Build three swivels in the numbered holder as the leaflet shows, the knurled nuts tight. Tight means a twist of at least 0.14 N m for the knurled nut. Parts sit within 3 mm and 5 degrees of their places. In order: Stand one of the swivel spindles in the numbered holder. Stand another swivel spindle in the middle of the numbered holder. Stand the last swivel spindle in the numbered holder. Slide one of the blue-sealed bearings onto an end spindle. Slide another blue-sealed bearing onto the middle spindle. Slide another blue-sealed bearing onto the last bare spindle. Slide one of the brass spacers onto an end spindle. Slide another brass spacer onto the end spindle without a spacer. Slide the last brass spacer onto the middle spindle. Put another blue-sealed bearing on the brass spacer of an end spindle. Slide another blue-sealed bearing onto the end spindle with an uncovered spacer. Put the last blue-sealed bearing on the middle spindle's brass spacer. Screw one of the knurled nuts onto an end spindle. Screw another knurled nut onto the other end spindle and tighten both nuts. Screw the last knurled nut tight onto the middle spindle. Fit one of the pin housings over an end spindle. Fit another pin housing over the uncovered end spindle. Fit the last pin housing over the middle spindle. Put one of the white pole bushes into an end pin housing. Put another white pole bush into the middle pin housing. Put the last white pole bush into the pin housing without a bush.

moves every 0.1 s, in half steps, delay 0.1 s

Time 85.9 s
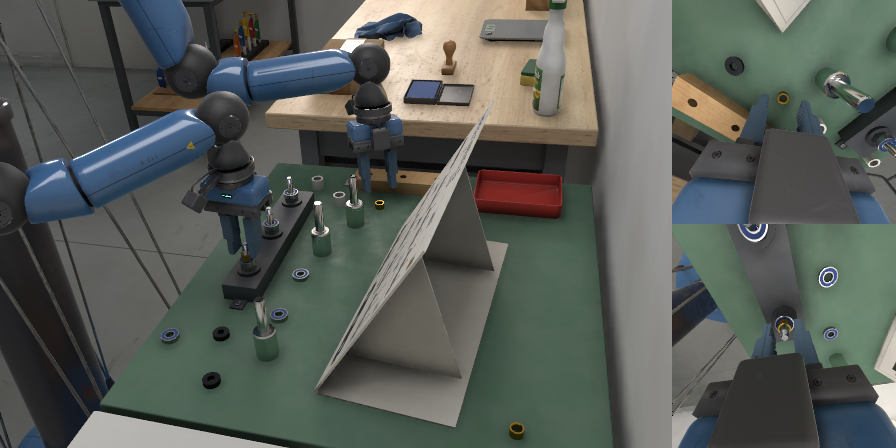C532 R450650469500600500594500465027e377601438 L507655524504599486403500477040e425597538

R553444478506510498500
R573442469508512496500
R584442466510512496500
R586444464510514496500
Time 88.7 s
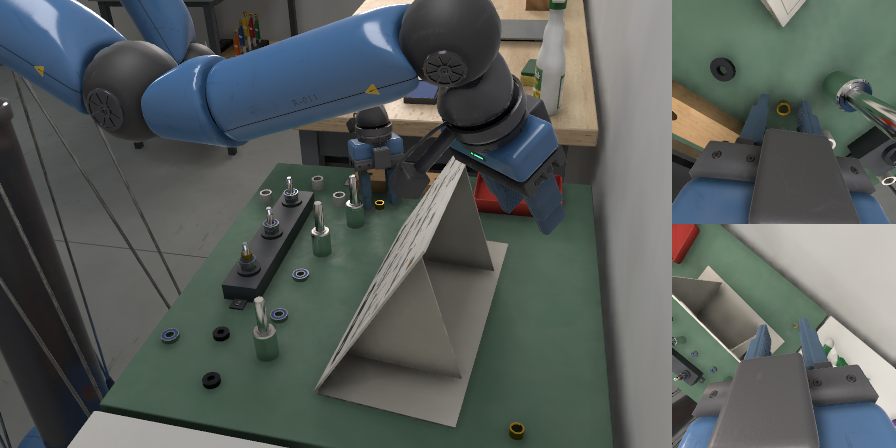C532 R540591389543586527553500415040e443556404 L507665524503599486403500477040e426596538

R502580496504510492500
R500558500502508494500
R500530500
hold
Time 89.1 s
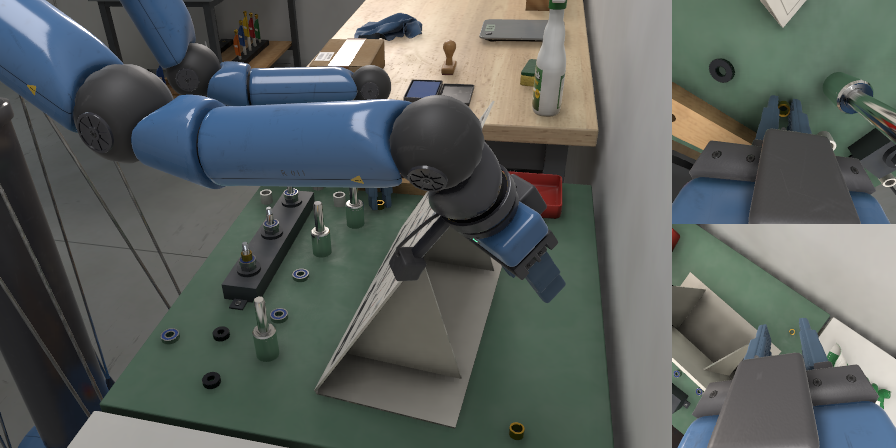C532 R542608387550583526547500412040e440561404 L507665524504599486403500477017e426596538

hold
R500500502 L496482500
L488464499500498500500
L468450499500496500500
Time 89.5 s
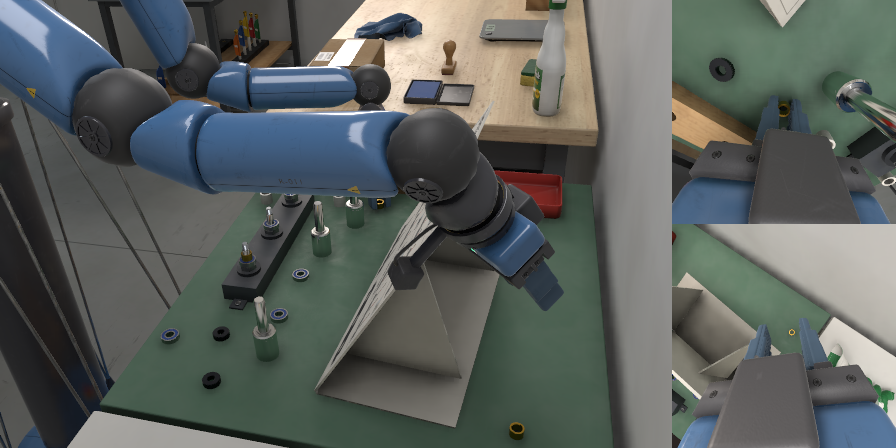C532 R542610387550583526546500411040e439562404 L507664524504599486403500477017e426596538

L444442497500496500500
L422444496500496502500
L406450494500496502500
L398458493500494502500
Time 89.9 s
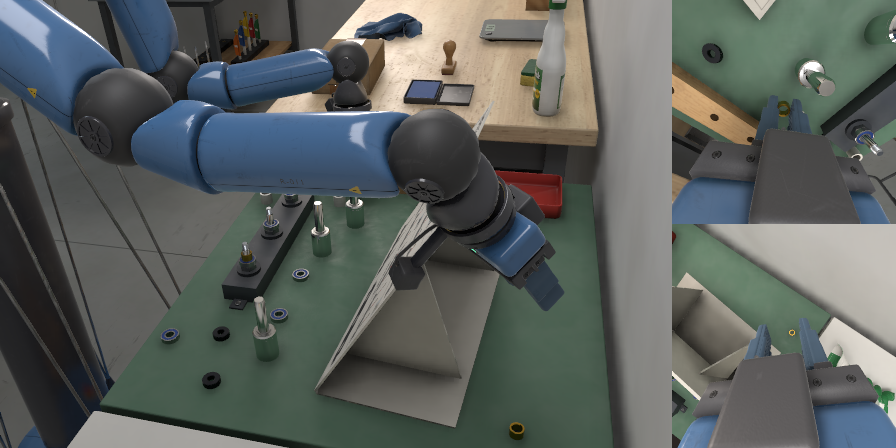C532 R542610387550583526546500411040e439562404 L496652523504599486404501474018e414600538

L400464493
L406472494498496500500
L418480494498496500500
L438490497500496502500
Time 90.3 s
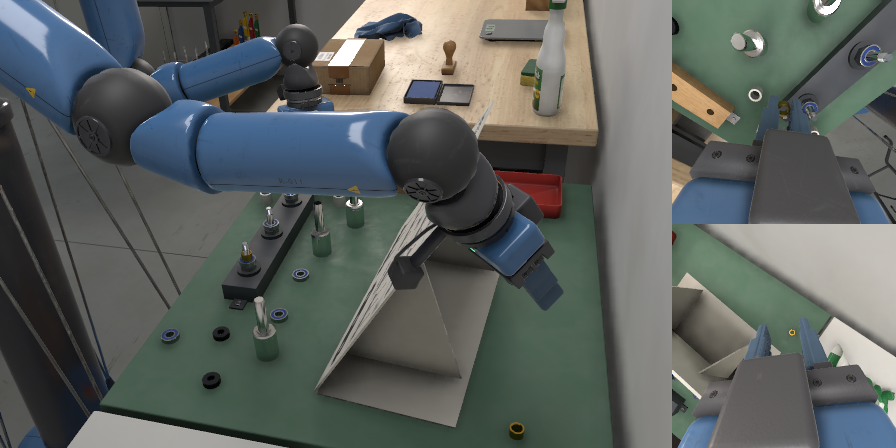C532 R542610387550582526546500411040e439562404 L475644522505599486405501470017e394601540

L462500498
L482504499
hold
hold
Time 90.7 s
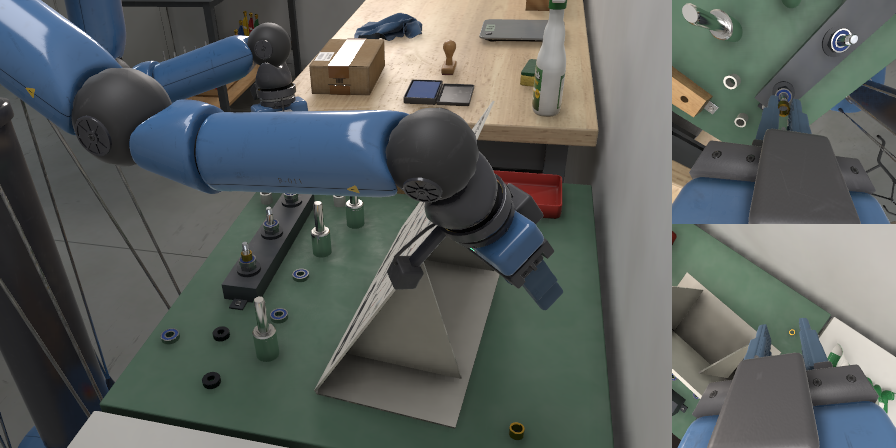C532 R542609387550582526546500411040e439562404 L465643522505599486405500468017e385600541

hold
hold
L500504498
L500508498
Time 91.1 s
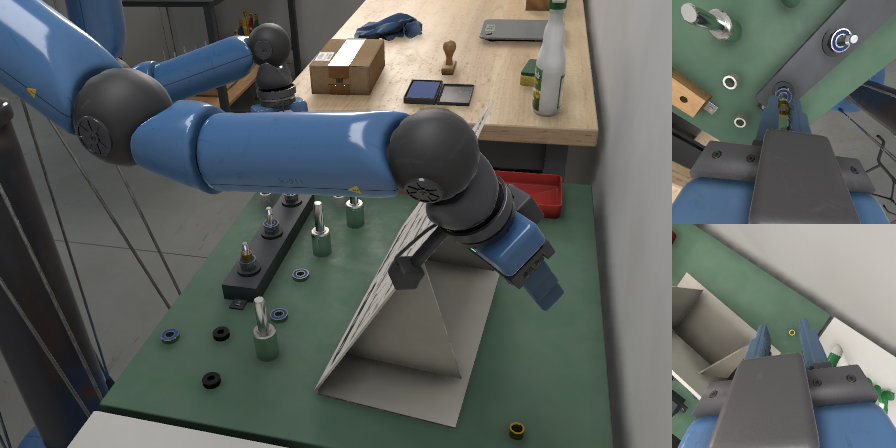C532 R542610387550583526546500411040e439562404 L465643522505599486405500468017e385600541

L500510498
L500510500
L500510500
L498510500
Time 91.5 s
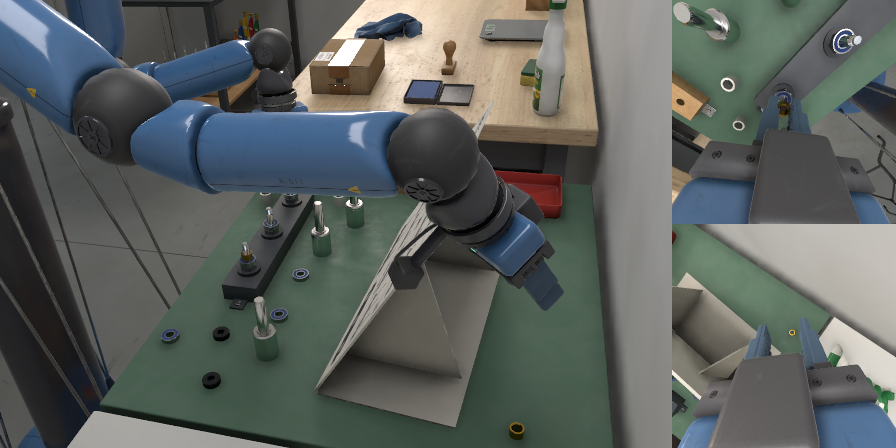C532 R542610387550583526546500411040e439562404 L466645521505599486405500468017e385600541

L498510500
L500510500
L500510500
L500510500
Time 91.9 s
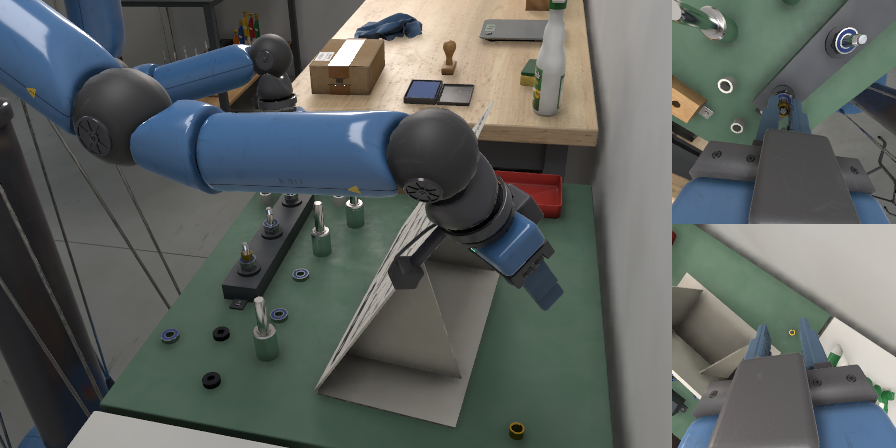C532 R542610387550583526546500411040e439562404 L465648521505599486405500468017e384600541

L500510500
L500508500
L500510500
L498510502500500500510
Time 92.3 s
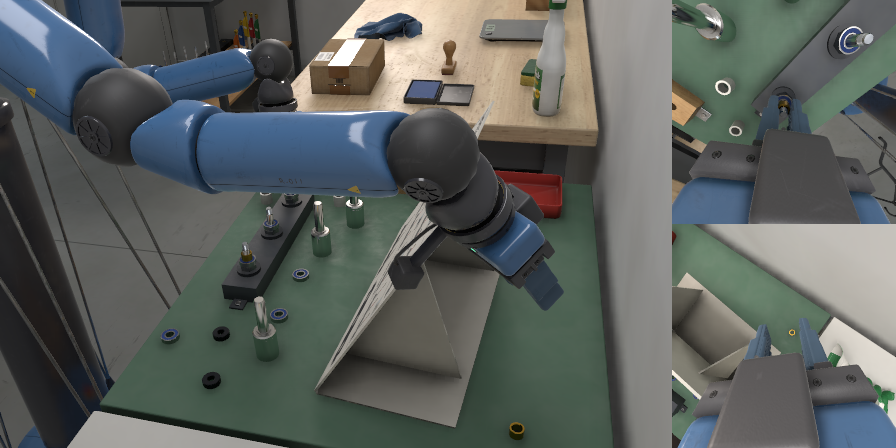C532 R542610387550583526546500411040e439562404 L465650521505599486405500468017e384600541

L498510500
L500508500
L500506500
hold
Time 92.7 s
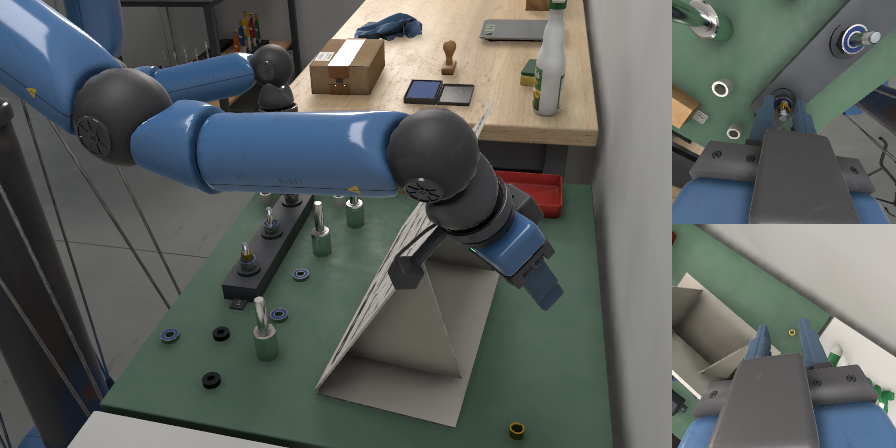C532 R542610387550583526546500411040e439562404 L465652521505599486405500468027e384600541

hold
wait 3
L500482500500500500523
L502464500498500500500
L508448500494500498500
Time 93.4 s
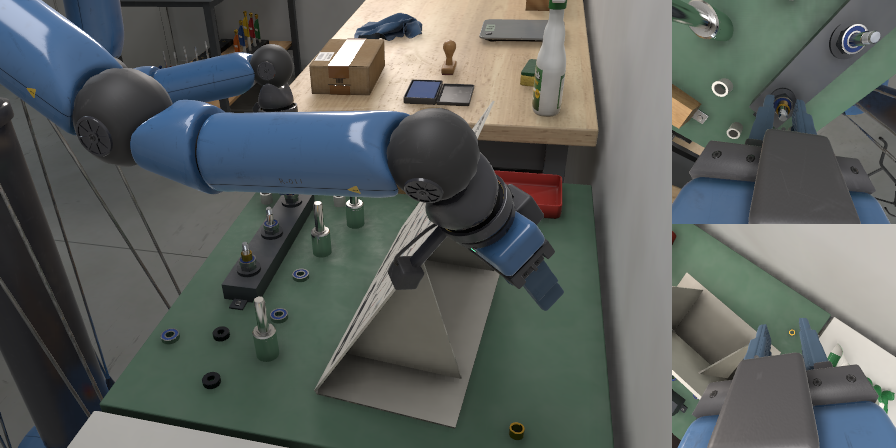C532 R542610387550583526546500411040e439562404 L465652521504599486405500468027e384600541

L518438499490500496500
L540432500484500495500
L562432501480500493500
R502500502 L578440502478500493500
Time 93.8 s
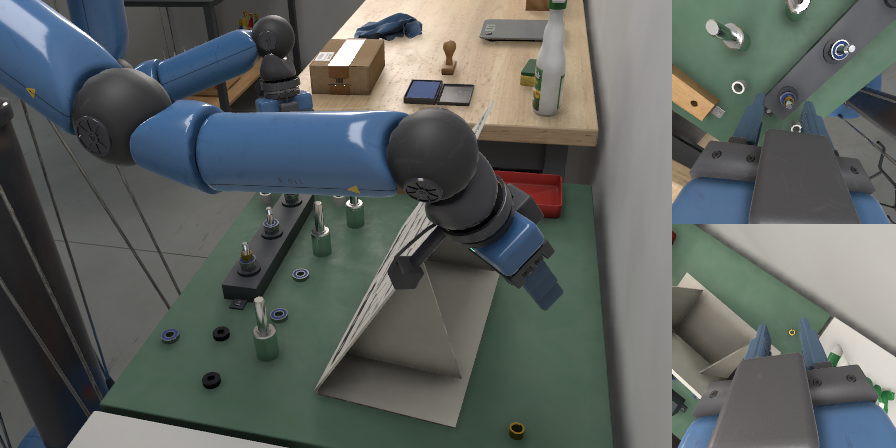C532 R541609387550582526546500411040e439562404 L470638521507597478405500468050e389601540

L586446502476500493500
L590448502476500493500
L590450502476500493500
L588454502476500491500
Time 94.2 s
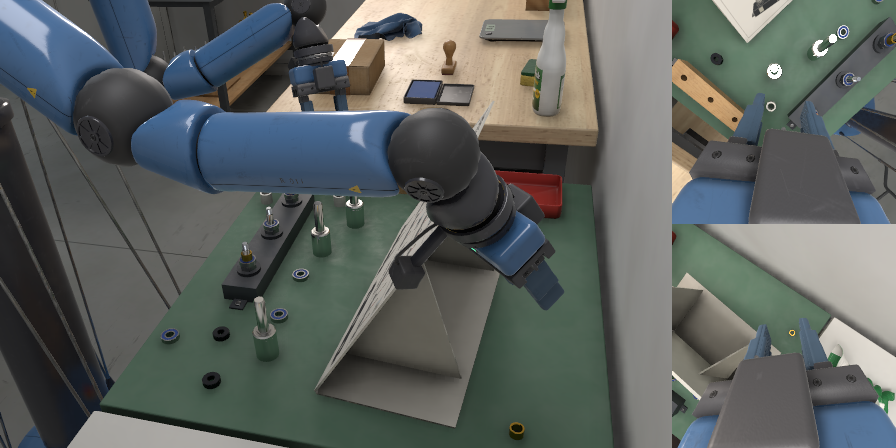C532 R542610387550583526546500411040e439562404 L486627521512592464405500468050e407601540

L580458504478500491500
L560466503484500493500
L540476502490500496500
L520488501
